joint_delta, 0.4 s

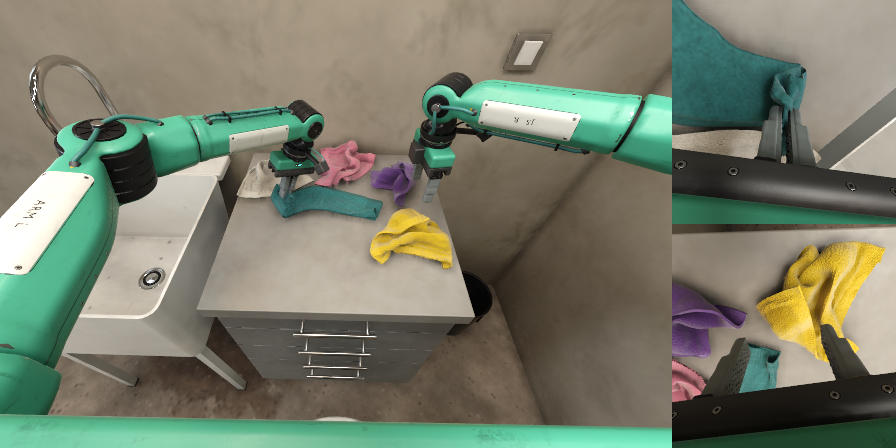R joints 97 36 -102 89 -84 82 -46, 651 -194 1009, 0 0 -100, -99 -14 0, 70. L joints 88 14 -103 60 87 -95 -98, 710 147 928, -11 31 -94, -56 77 32, 6. Torso joints 667. Base. Camera 136 0 1455, 66 1 -75, 2 -100 0

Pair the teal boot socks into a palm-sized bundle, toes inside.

L488453482451472501504498 B500500500
